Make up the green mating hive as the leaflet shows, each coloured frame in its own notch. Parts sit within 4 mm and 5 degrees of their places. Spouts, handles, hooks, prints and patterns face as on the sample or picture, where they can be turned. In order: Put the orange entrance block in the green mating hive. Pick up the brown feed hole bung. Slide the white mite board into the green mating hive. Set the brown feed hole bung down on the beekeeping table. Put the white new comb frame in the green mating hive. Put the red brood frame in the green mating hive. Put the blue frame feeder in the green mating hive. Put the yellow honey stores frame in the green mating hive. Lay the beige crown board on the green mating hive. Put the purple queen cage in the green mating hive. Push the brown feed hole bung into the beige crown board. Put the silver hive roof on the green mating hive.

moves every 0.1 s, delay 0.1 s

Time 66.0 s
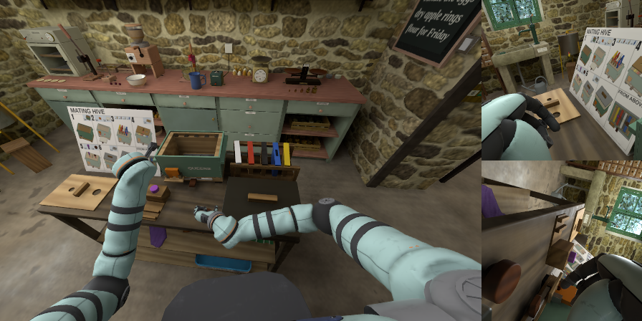C545 R463652335495554584400497497044t513501605i512577606m505537562e556603303 L409608347499582557600507493024t514486591i514436591m505464562e420620261 E494545

B505513551
B506515561
B505516566
B505516567
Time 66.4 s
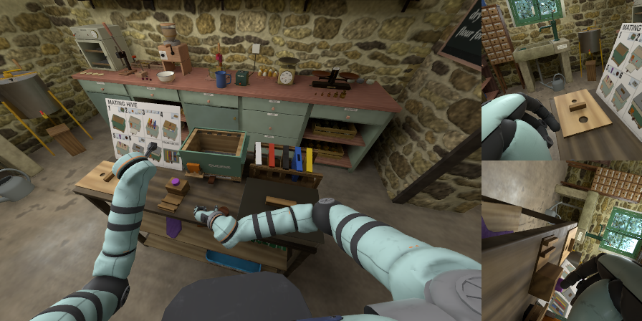C545 R463652335495554584400497497044t513501605i512577606m505537562e555603303 L409609347499582557600507493024t514486591i514436591m505464562e419620260 E494545

R501498497 B505515564
B505514557
B504511545
B503507531
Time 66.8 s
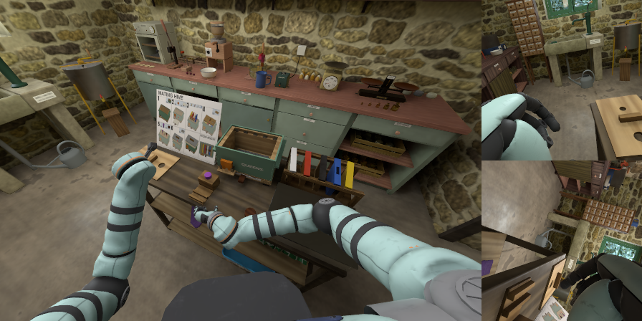C545 R463652335496554584400497497044t513501605i512577606m505537562e557603303 L409609347499582557600506493024t514486591i514436591m505464562e421620261 E494545

B501504515
hold
hold
hold
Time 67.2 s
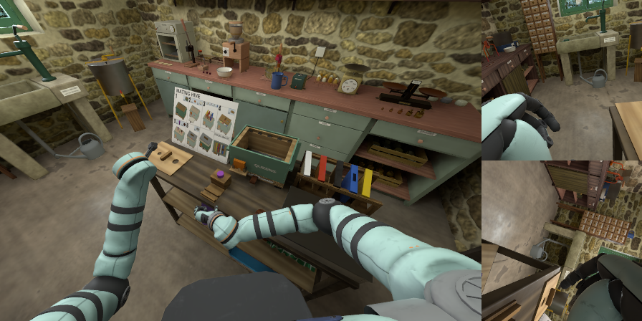C545 R464652335496554584400497497044t513501605i512577606m505537562e559603302 L410609347499582557600506493024t514486591i514436591m505464562e422620262 E494545

hold
hold
hold
hold
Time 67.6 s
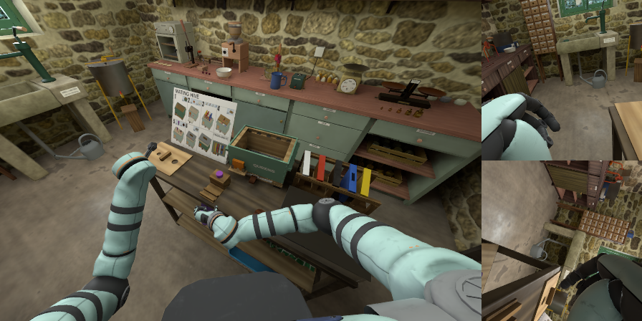C545 R463652335495554584400497497044t513501605i512577606m505537562e558603302 L409609347499582557600506493024t514486591i514436591m505464562e421620262 E494545

hold
hold
R507496502t500503500i500497500
R515493506500501500500t500509500i500492500
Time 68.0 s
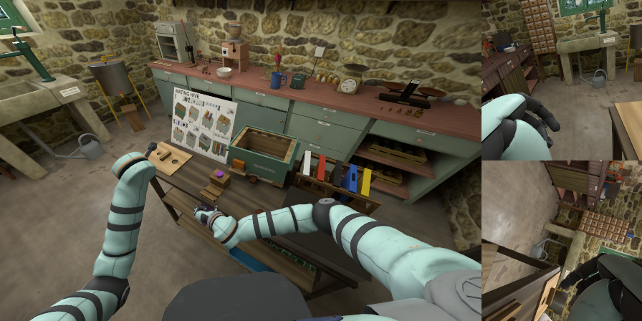C545 R464651335495554584400497497044t513501605i512577606m505537562e559603302 L409609347499582557600506493024t514486591i514436591m505464562e421620262 E494545

R525489511500503500500t500511500i500489500
R533486515500503500500t500510500i500490500
R539484518500503500500t500509499i501491499e533483507
R543483519500504500500t500498500i500499500e535480507
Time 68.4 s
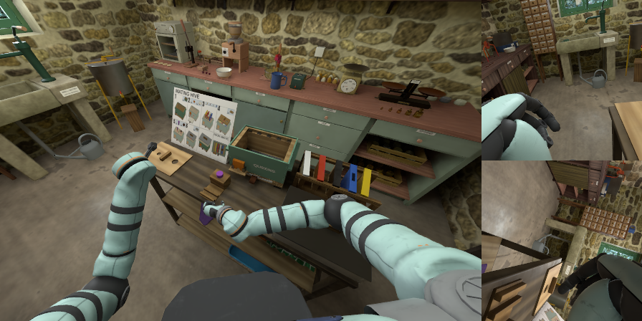C545 R476647341498554584400497500027t513512605i513566606m505537562e571598304 L409609347499582557600506493024t514486591i514436591m505464562e421620262 E494545

R544482520500505500500t500501500i500499500
R543482520499505499500i500501500
R543482520499504499500
R543482520500504500500e532475498
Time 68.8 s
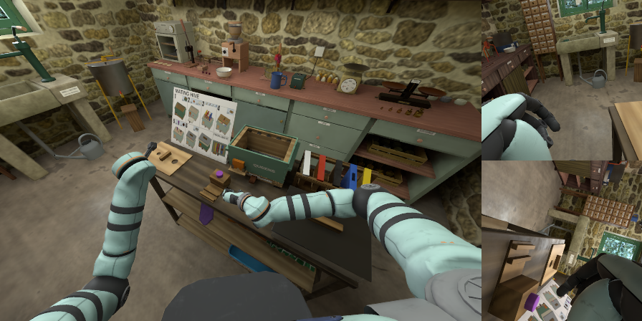C545 R495639350504555583400498507025t513514605i513564605m505537562e587588305 L409608347499582557600507493024t514486591i514436591m505464562e421620262 E494545

R543482519500504500500e530473497
R543482519500504499500
R543482520500504499500
R543483520500504500500
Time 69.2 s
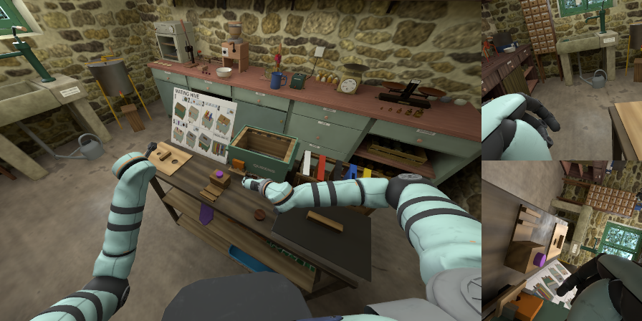C545 R514632359509556583401498513024t513514605i513564605m505537562e600576303 L409608347499582557600507493024t514486591i514436591m505464562e421620262 E494545

R542482520500505500500
R543482520500505500500
R543482520499504500500e518473491
R542482520499504499500e515472492
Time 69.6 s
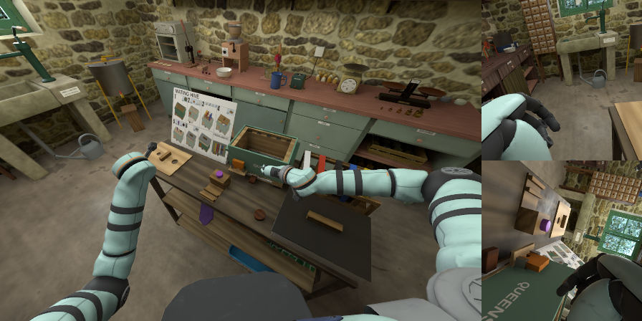C545 R534625369515556581402498519024t513514605i513564605m505537562e610565298 L409608347499582557600507493024t514486591i514436591m505464562e421620262 E494545

R542482519500504499500e513476491
R542481520500504500500e512479490
R542482520500504500500
R543483519500505499500
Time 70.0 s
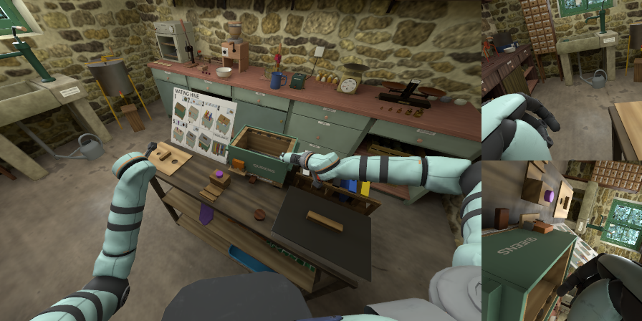C545 R553617378520557580403498525024t513514605i513564605m505537562e615555294 L409608347499582557600507493024t514486591i514436591m505464562e421620262 E494545

R544487520499505499500
R542495520499504500500
R536507517500503500500
R529519513500503499500
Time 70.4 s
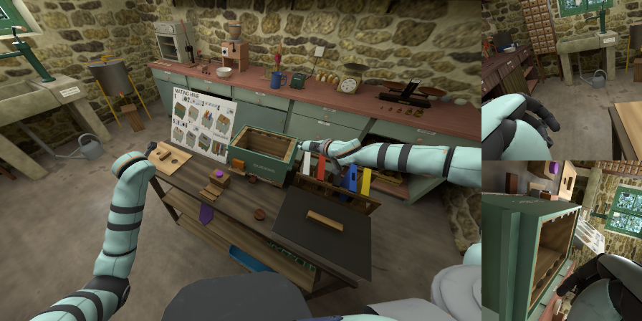C545 R572614388525558578405499531024t513514605i513564605m505537562e617554292 L409608347499582557600507493024t514486591i514436591m505464562e421620262 E494545

R519530508
R510535504
R504529500501501500500
R500518498
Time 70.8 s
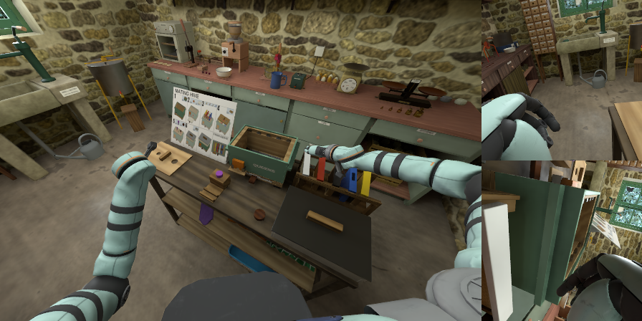C545 R580627391526558577405500533024t513514605i513564605m505537562e615567291 L409608347499582557600507493024t514486591i514436591m505464562e421620262 E494545

R499508498
hold
hold
hold
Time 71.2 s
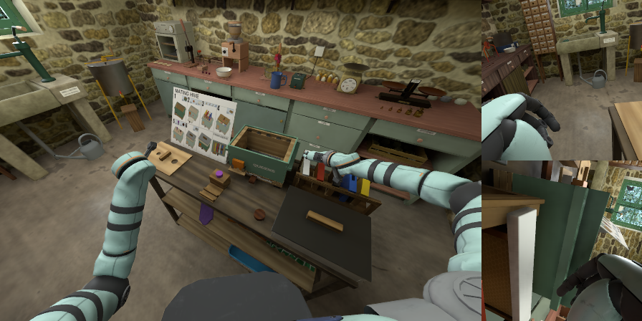C545 R580631391527557577406499533024t513514605i513564605m505537562e614570291 L409608347499582557600507493024t514486591i514436591m505464562e421620262 E494545

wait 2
R498498499
R497497498
hold
R499498499
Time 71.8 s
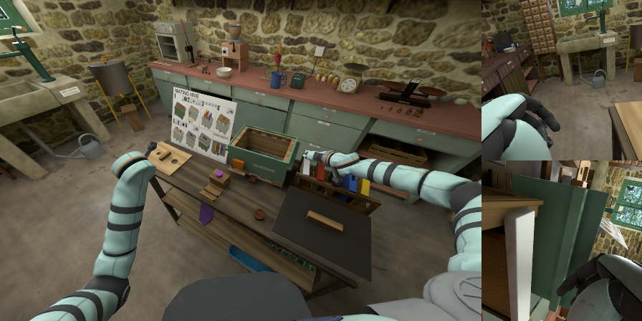C545 R580631391527557577406499533024t513514605i513564605m505537562e614569291 L409608347499582557600507493024t514486591i514436591m505464562e421620262 E494545

hold
hold
R498504498
R496510496
R495516495500499499500
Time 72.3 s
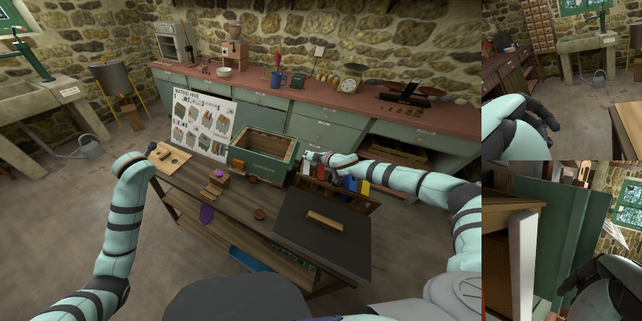C545 R579634391527557577406499533024t513514605i513564605m505537562e614572291 L409608347499582557600507493024t514486591i514436591m505464562e421620262 E494545

R495520495
R496517496
R499511498
hold
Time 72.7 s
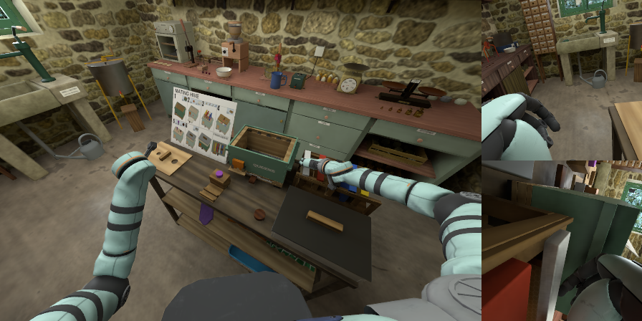C545 R578641389527557578405500532024t513514605i513564605m505537562e612578290 L409608347499582557600507493024t514486591i514436591m505464562e421620262 E494545

R499500498
hold
hold
Rt500503500i500498500
Rt500505500i500496500
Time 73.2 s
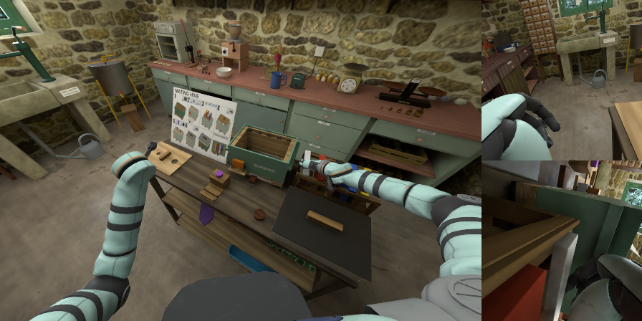C545 R578642389527557578405500532023t513515605i513564605m505537562e612580290 L409608347499582557600507493024t514486591i514436591m505464562e421620262 E494545

Ri500495500
R499498499t500505500i500496500
Rt500504500i500496500
R499498499t500504500i500496500
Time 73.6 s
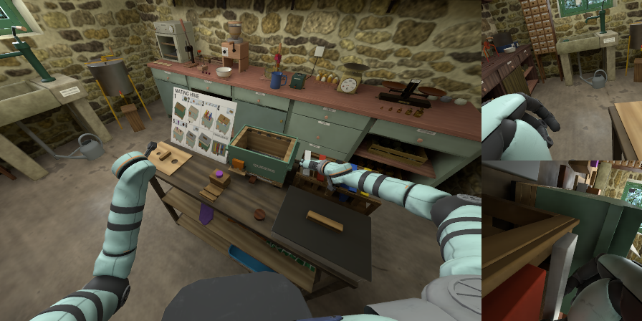C545 R578642389527557578405500532016t513520605i513559605m505537562e612580290 L409608347499582557600507493024t514486591i514436591m505464562e421620262 E494545

Rt500502500i500498500
Rt500509498i501491498
Rt501519494i502482494m500500497
Rt503526490i504475490
hold
Rt502525490i501474489m500500497
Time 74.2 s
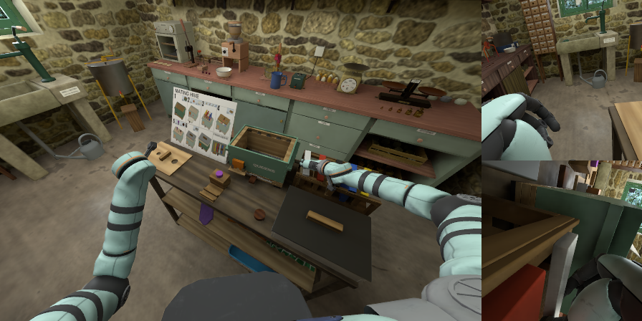C545 R578642390527557578405500532011t513524604i519557605m505537559e612579290 L409608347499582557600507493024t514486591i514436591m505464562e421620262 E494545

Rt503525491i495474489
Rt507524491m500500497
Rt511524491
R500498499t512525490m500500498
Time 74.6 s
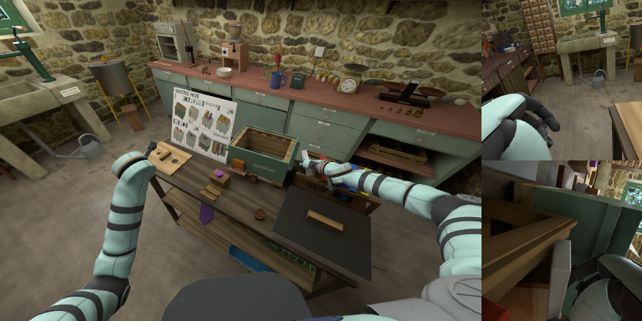C545 R578642390527557578405500532010t507524604i518556605m505537556e612580290 L409608347499582557600507493024t514486591i514436591m505464562e421620262 E494545

R500492499
R499484499t511526490i500475490m500500498
R499472499
R499462499
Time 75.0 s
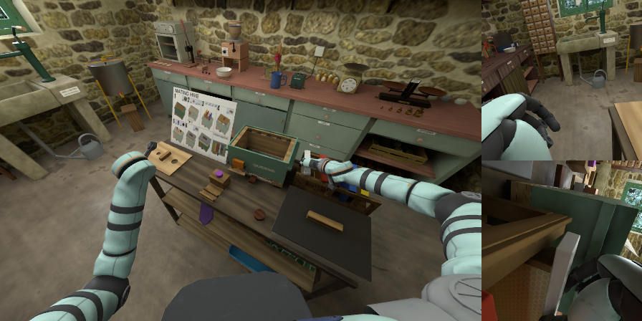C545 R578637389527557578405500532012t517523604i512556605m505537554e614573290 L409608347499582557600507493024t514486591i514436591m505464562e421620262 E494545

R499455499t500526490i505476491m500501499
R499451499t497525490
R499450499
R497451500
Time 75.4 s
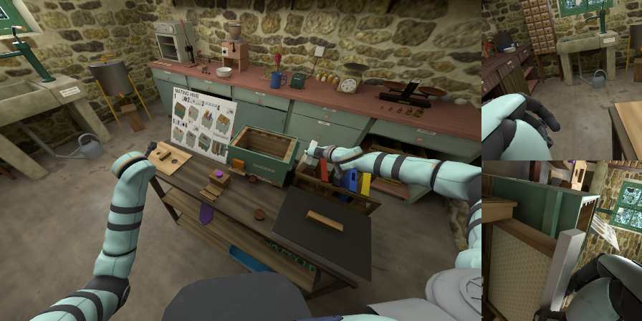C545 R578620389527557578405500532011t521524604i513557605m505538553e616559291 L409608347499582557600507493024t514486591i514436591m505464562e421620262 E494545

R489454503t497524490i504475489
R480459506499501500500
R470469510499502500500
R461479514500503500500e475483525
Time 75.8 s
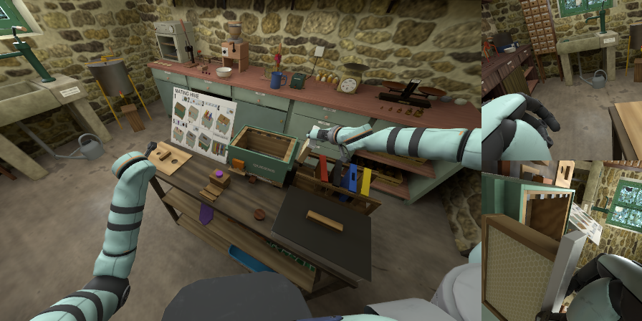C545 R572599392528558577406500534012t518523604i512556605m505538553e612538296 L409608347499582557600507493024t514486591i514436591m505464562e421620262 E494545

R456488516500503500500t497526490i504476491e471491528
R454494517500503500500e468498529
R453498516501503500500e465500528
R454497516501503500500t502525490i499474489e464503526
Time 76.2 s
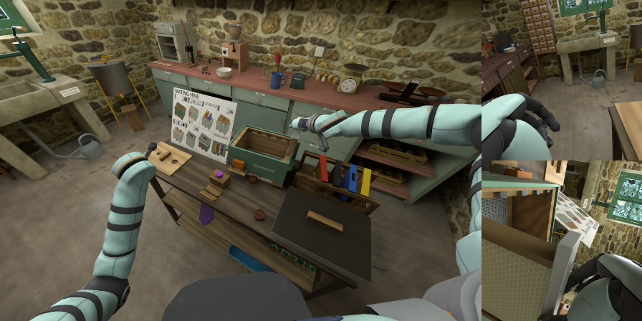C545 R553596399531558575408500538011t512524604i519557606m505538553e598536308 L409608347499582557600507493024t514486591i514436591m505464562e421620262 E494545

R457497514500503500500e464504523
R462498512500503500500t509524491e465502519
R472498509e473502513
R483498505
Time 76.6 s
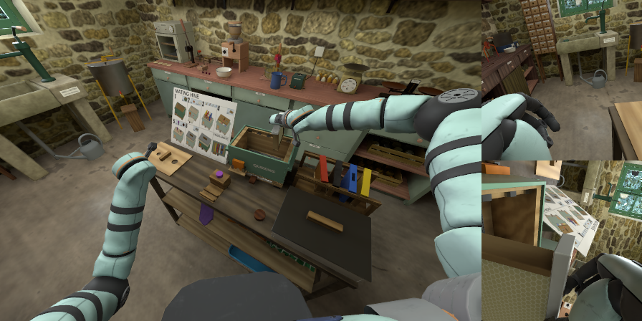C545 R535596406535558574409500542012t512523604i514557605m505538553e584537315 L409608347499582557600507493024t514486591i514436591m505464562e421620262 E494545

R492497501
R498498499501500500500
hold
hold
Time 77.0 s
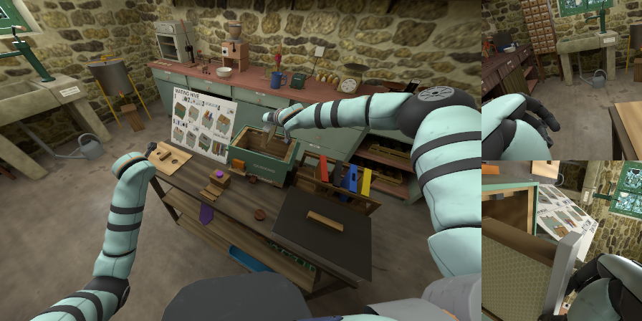C545 R532596407535557574409500542012t516523604i513557605m505538553e583537316 L409608347499582557600507493024t514486591i514436591m505464562e421620262 E494545

hold
hold
hold
R501499498
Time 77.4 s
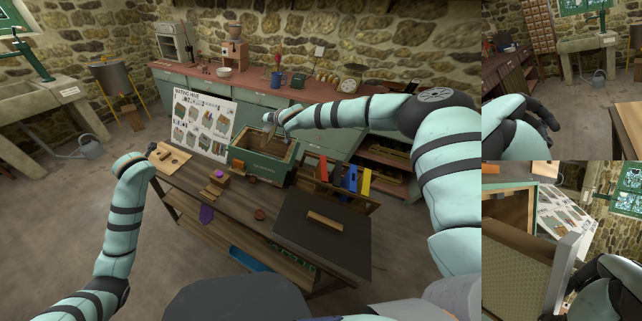C545 R532596407535557574409500542012t516523604i513557605m505538553e583537316 L409608347499582557600507493024t514486591i514436591m505464562e421620262 E494545

Rt501526490i504475490
hold
hold
R500498499500499499500
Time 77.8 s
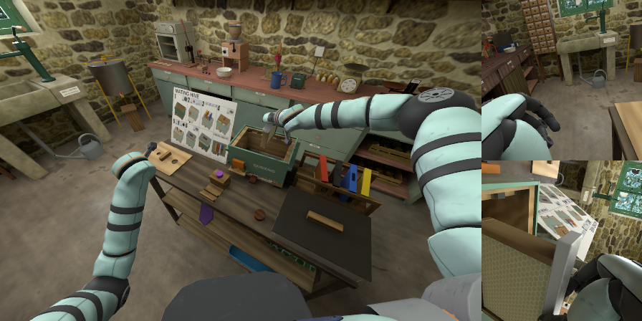C545 R532596407535557574409500542012t515523604i512556605m505538553e583538316 L409608347499582557600507493024t514486591i514436591m505464562e421620262 E494545

R500497499499498497500
R499497499499497495500t500526490
R499497499500497495500
R500497499500497496500
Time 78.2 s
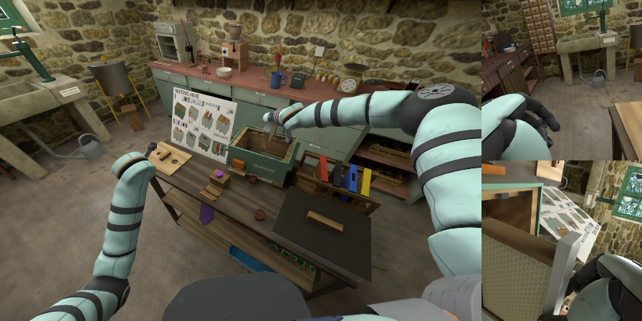C545 R532596407535556575408505539012t515523604i512557605m505538553e581535316 L409608347499582557600507493024t514486591i514436591m505464562e421620262 E494545

R501497499499497497500
hold
R500498499500500499500
hold
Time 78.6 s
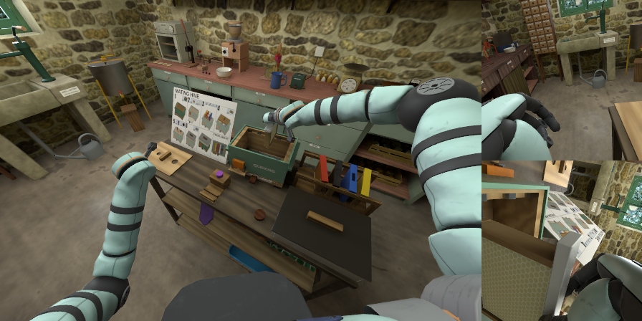C545 R533595408535555576407509536012t514523604i512557605m505538553e580533316 L409608347499582557600507493024t514486591i514436591m505464562e421620262 E494545

hold
R500505498501501501500
R500513498501501502500t500525490
R500520498501501502500
